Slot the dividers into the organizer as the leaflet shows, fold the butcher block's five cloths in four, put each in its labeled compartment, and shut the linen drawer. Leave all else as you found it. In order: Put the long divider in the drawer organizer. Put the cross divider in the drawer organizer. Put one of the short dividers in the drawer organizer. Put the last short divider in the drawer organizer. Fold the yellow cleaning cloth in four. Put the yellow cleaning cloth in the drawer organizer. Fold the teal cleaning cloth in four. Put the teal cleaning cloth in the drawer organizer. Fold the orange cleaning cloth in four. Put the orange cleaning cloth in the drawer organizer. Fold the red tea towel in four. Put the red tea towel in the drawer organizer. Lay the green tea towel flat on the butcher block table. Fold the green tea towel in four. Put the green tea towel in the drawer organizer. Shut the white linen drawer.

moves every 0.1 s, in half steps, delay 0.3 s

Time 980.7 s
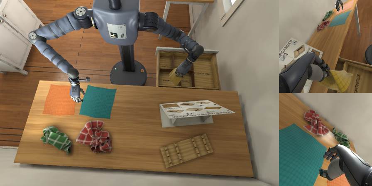C573 R390745319500600497486497401038t515520625i521573625m504574625r487574622l472576609e336673397 L581725363499600499566501575000t514463625i522450626m503449627r488453622l472451609e585717445

L555514573503474499500e475488570
L546514582500476500500e464500560
L539516586500478500500
L535516588500480500500
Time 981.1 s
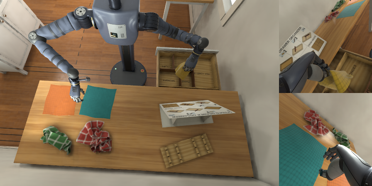C573 R390745319500600497486497401038t515520625i521573625m504574625r487574622l472576609e337673397 L596727376500600500548500588000t514463625i522450626m503449627r488453622l472451609e580719456

L535518588503480499500
L535518588503480499500
L535516588500480500500
L533518590500480500500
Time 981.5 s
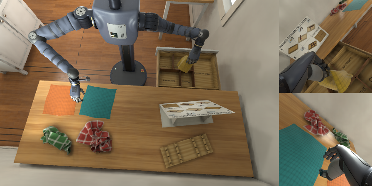C573 R390745319500600497486497401038t515520625i521573625m504574625r487574622l472576609e337673397 L605730394500600499532501595000t514463625i522450626m503449627r488453622l472451609e571720467

L531520586500482500500
L528522577503484499500
L523524566503486499500
L518526553500490500500
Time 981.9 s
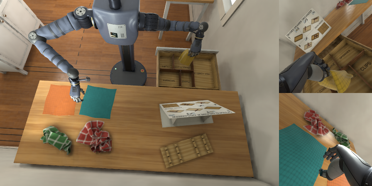C573 R390745319500600497486497401038t515520625i521573625m504574625r487574622l472576609e337673397 L613735415500600499516501599000t514463625i522450626m503449627r488453622l472451609e561720477

L513526545500492500500
L508528534
L505532525
L502528516
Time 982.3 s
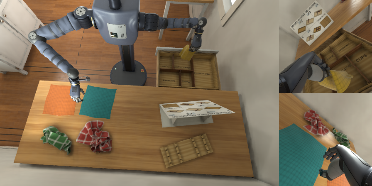C573 R390745319500600497486497401038t515520625i521573625m504574625r487574622l472576609e337673397 L618739427500600500507500600000t514463625i522450626m503449627r488453622l472451609e557720480

L499522512
hold
hold
L500500500
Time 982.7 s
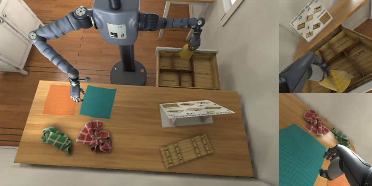C573 R390745319500600497486497401038t515520625i521573625m504574625r487574622l472576609e337673397 L619745433500600500506500600000t514463625i522450626m503449627r488453622l472451609e554721481

hold
hold
hold
hold
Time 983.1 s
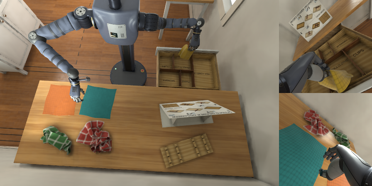C573 R390745319500600497486497401038t515520625i521573625m504574625r487574622l472576609e337673397 L619747434500600500506500600000t514463625i522450626m503449627r488453622l472451609e553721481

hold
hold
hold
hold
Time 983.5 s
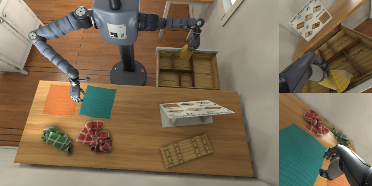C573 R390745319500600497486497401038t515520625i521573625m504574625r487574622l472576609e337673397 L619747434500600500506500600000t514463625i522450626m503449627r488453622l472451609e553721481

hold
hold
hold
hold
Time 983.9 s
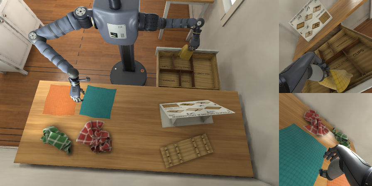C573 R390745319500600497486497401038t515520625i521573625m504574625r487574622l472576609e337673397 L619747434500600500506500600000t514463625i522450626m503449627r488453622l472451609e553721481

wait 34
L499504497503500499500
L501510496507500500500
L501518491510500499500
L501522488513500499500
L499526487516500498500
L499528487516500498500
